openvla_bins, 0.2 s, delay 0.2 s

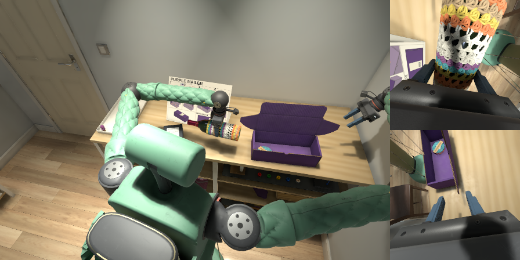R 776 -46 1117, -51 52 68, 18 -71 68, 50. L 134 -8 1229, 6 67 74, -34 71 -62, 86. Base. Camera 1902, -7 -67 -74

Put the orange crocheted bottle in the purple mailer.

128 128 128 128 128 128 117 170 134 118 131 125 124 163 128 128 128
